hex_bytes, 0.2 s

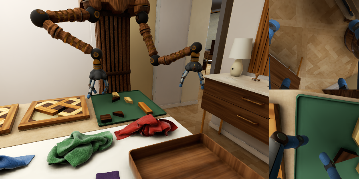R -266 393 1095, 0 100 0, 96 0 -30, 44, tips 0 -31 178, 146 0 158, 0 32 179, -139 0 163. L 464 348 1192, 0 100 0, -90 0 -43, 195, tips 0 110 179, 110 0 179, 0 -110 179, -110 0 179. Base. Camera 466, 0 32 95, 100 -1 0

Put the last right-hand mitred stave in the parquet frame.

9EF97C7FE8017F252CC5F8008008008008008008008008007EA8007F7800800800800800800000800800800800800800800800800800800800800800800
